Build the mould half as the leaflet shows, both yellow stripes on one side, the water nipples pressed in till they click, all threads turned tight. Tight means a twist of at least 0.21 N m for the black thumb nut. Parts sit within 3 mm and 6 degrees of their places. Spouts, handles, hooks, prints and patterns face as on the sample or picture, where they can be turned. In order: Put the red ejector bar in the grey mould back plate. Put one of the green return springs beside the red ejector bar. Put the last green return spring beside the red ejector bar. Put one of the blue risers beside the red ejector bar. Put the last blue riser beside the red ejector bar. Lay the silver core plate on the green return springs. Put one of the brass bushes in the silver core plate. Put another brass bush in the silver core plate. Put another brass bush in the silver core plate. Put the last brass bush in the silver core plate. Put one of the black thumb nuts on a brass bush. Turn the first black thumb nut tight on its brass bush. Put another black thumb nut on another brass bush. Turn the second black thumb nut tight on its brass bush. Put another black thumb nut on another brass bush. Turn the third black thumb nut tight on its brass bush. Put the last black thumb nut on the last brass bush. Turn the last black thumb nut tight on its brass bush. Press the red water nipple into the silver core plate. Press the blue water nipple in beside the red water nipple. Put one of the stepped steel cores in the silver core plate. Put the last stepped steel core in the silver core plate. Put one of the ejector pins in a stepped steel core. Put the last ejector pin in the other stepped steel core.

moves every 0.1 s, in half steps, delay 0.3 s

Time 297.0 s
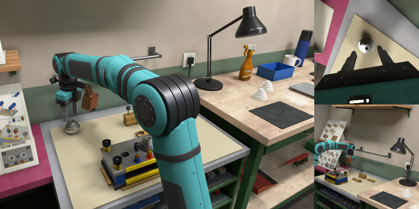C527 R413630470493600502527500596062

R501534498
R501540498
R501536498
R501526498
R502512496
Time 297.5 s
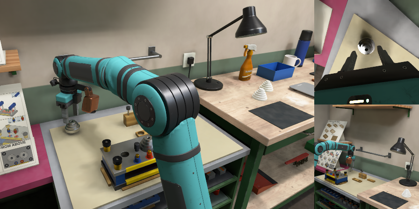C527 R413635470493600502527500596062

hold
hold
R501496498500500500460
R501498498500500500460
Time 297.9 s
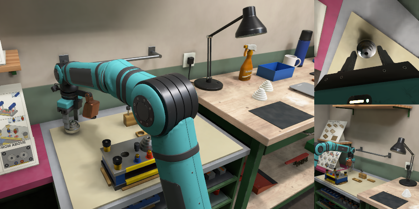C527 R413640470493600502527500596062

R501498498500500500460
R501498498500500500460
hold
hold
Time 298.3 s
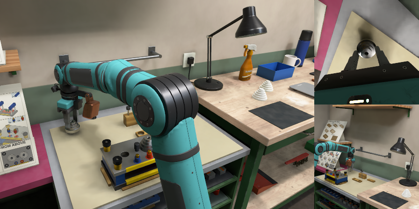C527 R413640469493600502527500596040

R501482498
R507464494
R524434478
R544412457
R561396440
R571396434
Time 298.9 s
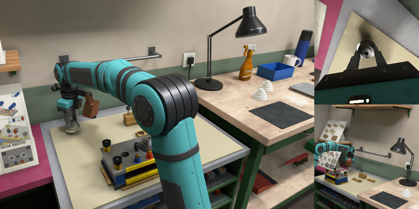C527 R414637469494600501527500596040

R577406430
R582420423
R587432417
R591442412
